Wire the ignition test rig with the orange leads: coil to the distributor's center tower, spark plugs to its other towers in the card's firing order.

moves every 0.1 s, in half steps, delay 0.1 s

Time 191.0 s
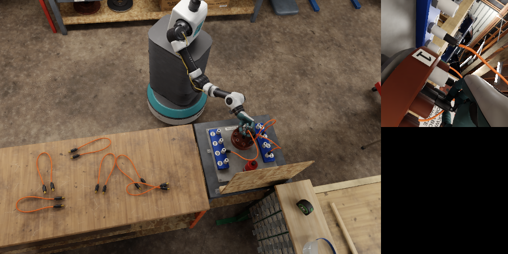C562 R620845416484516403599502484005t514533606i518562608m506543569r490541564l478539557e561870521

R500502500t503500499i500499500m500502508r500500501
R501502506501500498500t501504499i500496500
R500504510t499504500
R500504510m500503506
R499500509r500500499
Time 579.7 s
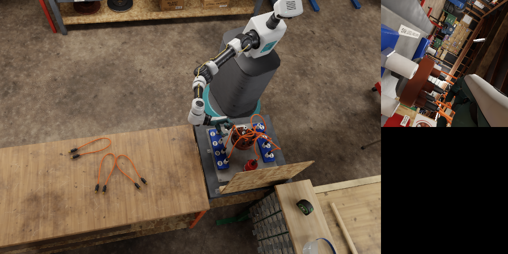C562 R598845420565516426576493565016t517525607i517569608m507544574r490540566l478539560e561842516

B499473494
B499470493
R499496504 B499467492
B499464491
B498462491
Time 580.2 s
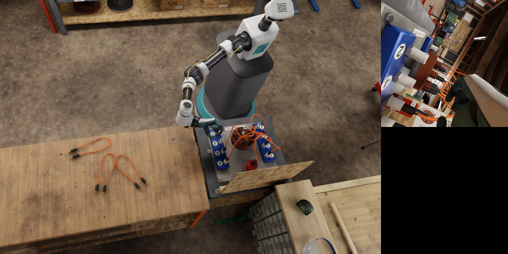C562 R580845416563516424578493563016t517525607i517569608m507544574r490540566l478539560e546842513

B498459490
B498456490
B498453489
B498451489
B498450488
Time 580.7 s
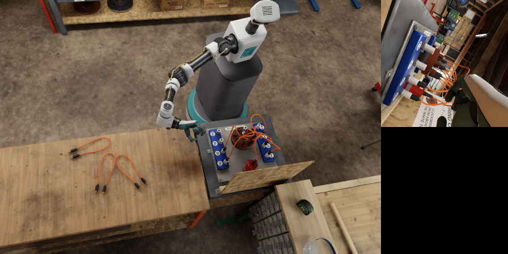C562 R549845409560516421580493559016t517525607i517569608m507544574r490540566l478539560e516841508

B497448488
B497448487
B497447487
B497446487
B498446488
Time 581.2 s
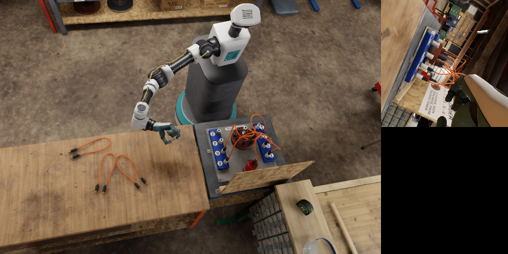C562 R518845405556516419583493556016t517525607i517569608m507544574r490540566l478539560e491841505

B498445487
B497445487
R502496504 B497445487
B498446488
B498448488
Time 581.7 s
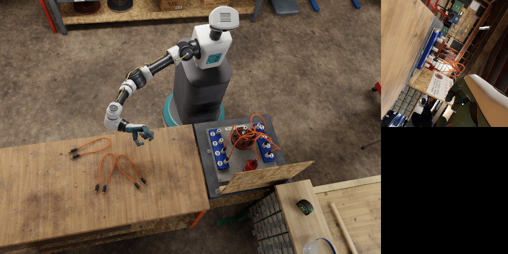C562 R481845400553516416585493552016t517525607i517569608m507544574r490540566l478539560e460841502

B497450488
B497451488
B498453489
B498454489
B498457490
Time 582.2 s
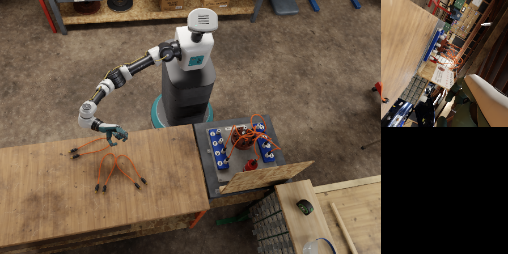C562 R448845398549516414587493548016t517525607i517569608m507544574r490540566l478539560e431841500

B498460490
B499463491
B499466492
B499469493
B499472494
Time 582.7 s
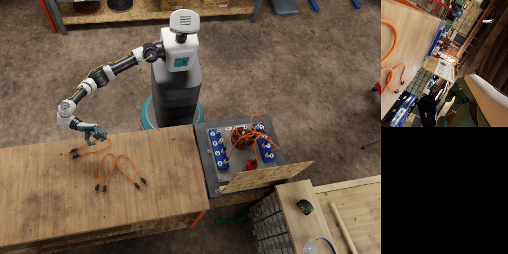C562 R419845397546516412589493545016t517525607i517569608m507544574r490540566l478539560e405841500

B499475494
B499479495
B499483496
B499487497
B500491498
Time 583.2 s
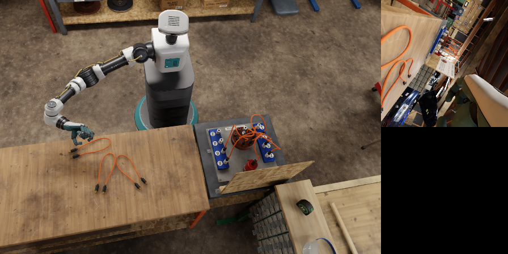C562 R405845397544516412590493543016t517525607i517569608m507544574r490540566l478539560e394841500

B500494499
hold
hold
hold
R499502504513504502500t500501499i500498499
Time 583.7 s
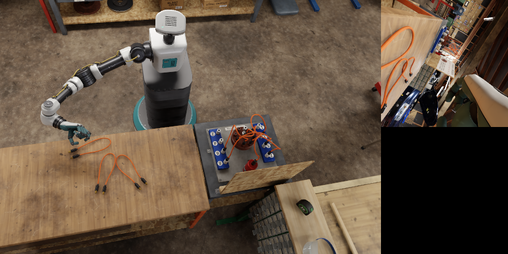C562 R402845397544516411590493543016t517525607i517569608m507544574r490540566l478539560e391841500

R494508501526508504500t500506498i501493498m500500498r500500498l501500498
R491512499539512504500t500503499i501496499m500500499r500500499l501500500
R491516499546516504500t500499501i500501501m499500500r500500501
R490518497551518505500m500500501l500500501
R490518497551520505500t500498501i499503501m500500501r500500501
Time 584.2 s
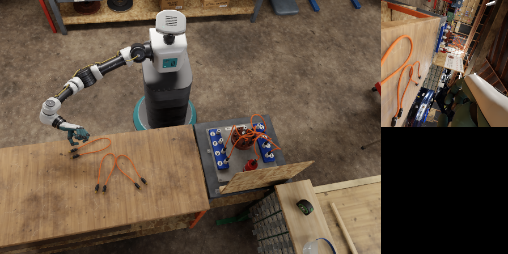C562 R399850397535543417594484531012t517528606i518566607m506544574r490540566l479539559e393842498

R491516496549524504500
R491516496549526504500
R491518496548528503500
R492518494546530501500
R491518496545532503500
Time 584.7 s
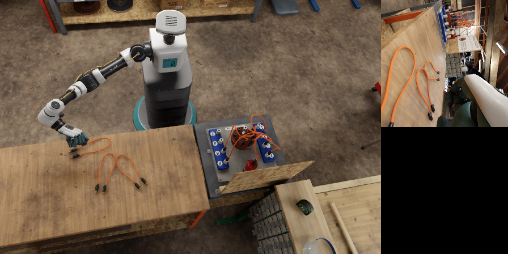C562 R396856396519574435598479505014t517527606i517567608m506544574r490540566l479539560e397843491

R491518496545532503500
R491520496545534503500
R492518494542536503500
R492518494538538505500
R492518494536538504500
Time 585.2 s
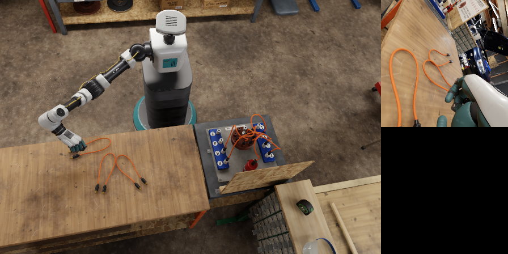C562 R392863395502595470593488465014t517526606i517567608m506544574r490540566l479539560e408843478

R492516497531534505500
R494512498524526505500
R497506500515514503500
hold
hold
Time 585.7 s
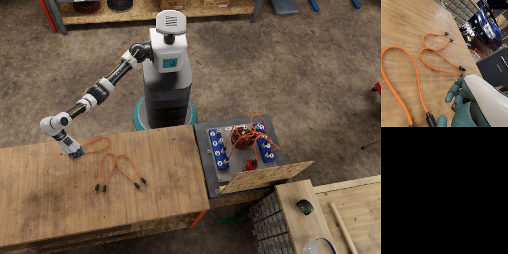C562 R390867394495599491583500444014t517526606i517567608m506544574r490540566l479539560e414840472

hold
R502494501499510502500t499489502i499512501
R504492495500522503500t498484510i498520514
R504490491500534503500t498481515i498518515
R502486487502542501500t499488513i499510511
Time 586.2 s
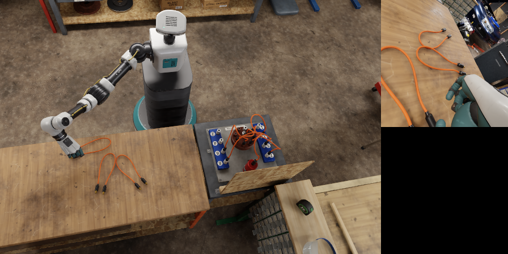C562 R390867393493599493579501438029t516518610i516578613m506544574r490540566l479539560e413842472

R501486486500546500500i500503504
R502486484497546500500i500501501
R502490487496538499500t500499500
R501490491496528499500t500499500
hold
